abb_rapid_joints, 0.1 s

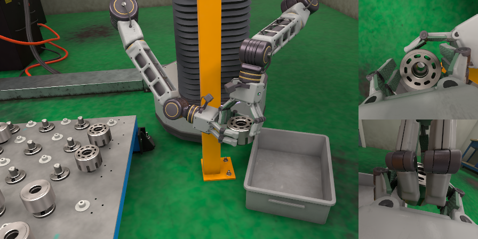R joints 49 18 -101 48 -139 -39 23, 650 32 351, 49 86 -13, 87 -50 0, 88. L joints 41 13 -54 68 40 -67 -4, 663 25 371, 25 -22 -94, -68 -73 -1, 99. Torso joints 17. Camera 1443 -143 901, -85 -2 -53, 2 100 -7
T_ROB_R: MoveAbsJ [49.3,17.8,-101.4,47.8,-139.1,-38.8,22.5], vmax, fine, tool0;
T_ROB_R: g_MoveTo 87.7;
T_ROB_L: MoveAbsJ [40.6,13.5,-53.5,67.6,39.7,-66.9,-3.6], vmax, fine, tool0;
T_ROB_L: g_MoveTo 99.0;
Set_torso [16.9];

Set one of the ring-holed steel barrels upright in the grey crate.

T_ROB_R: MoveAbsJ [49.3,18.1,-101.2,48.3,-139.0,-39.0,22.2], vmax, fine, tool0;
T_ROB_R: g_MoveTo 77.8;
T_ROB_L: MoveAbsJ [40.6,13.5,-53.5,67.6,39.7,-67.0,-3.6], vmax, fine, tool0;
T_ROB_L: g_MoveTo 59.0;
